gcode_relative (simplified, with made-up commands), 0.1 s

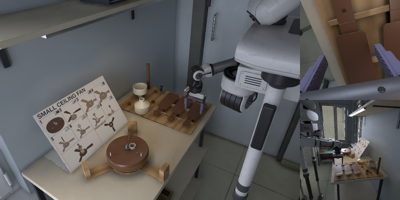R 474 -157 878, 0 -1 -100, 100 -1 0, 81. Base. Camera 102 836 1624, 46 -69 -55, -84 -54 -2

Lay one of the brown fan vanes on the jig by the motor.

G91 G1 X1.0 Y-1.7 Z-3.6 A0.0 B0.0 C0.2 S81.5
